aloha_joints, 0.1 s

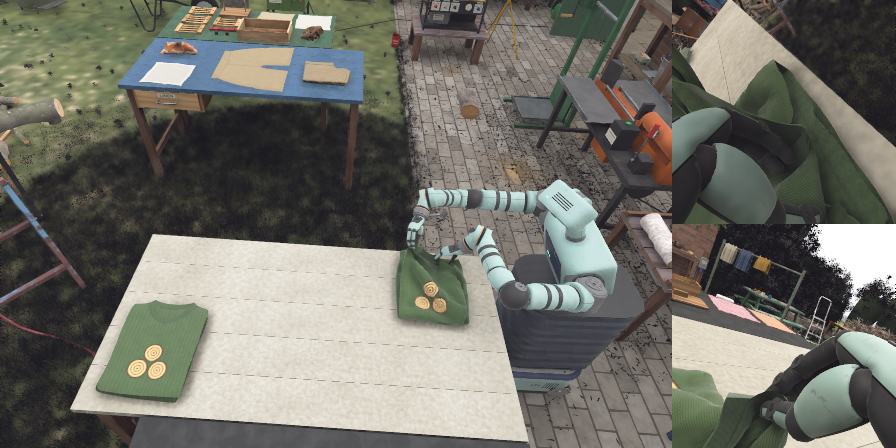R joints 99 32 -32 58 109 -66 12, 732 31 156, -1 58 -81, 66 61 43, 0, tips 15 36 103, 18 48 106, 5 45 105. L joints 120 44 -83 106 94 -100 125, 584 2 34, 1 0 -100, -100 -4 -1, 38, tips 13 -14 104, 18 -64 105, 3 -65 105. Torso joints 75. Base. Camera 1041 1086 1372, 0 -69 -73, -100 -4 4
[2.092, 0.767, -1.446, 1.851, 1.646, -1.747, 2.179, 0.47, 0.013, -0.014, 0.104, 0.018, -0.064, 0.105, 0.003, -0.065, 0.105, 1.729, 0.562, -0.567, 1.021, 1.908, -1.149, 0.206, 0.00, 0.015, 0.036, 0.103, 0.018, 0.048, 0.106, 0.005, 0.045, 0.105, 0.075, 0.000, 0.000, 0.000]

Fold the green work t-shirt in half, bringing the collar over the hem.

[2.089, 0.761, -1.452, 1.848, 1.641, -1.749, 2.192, 0.47, 0.013, -0.014, 0.105, 0.018, -0.064, 0.105, 0.003, -0.065, 0.105, 1.730, 0.562, -0.567, 1.021, 1.908, -1.149, 0.207, 0.00, 0.019, 0.071, 0.080, 0.015, 0.021, 0.090, 0.004, 0.033, 0.098, 0.075, 0.000, 0.000, 0.000]
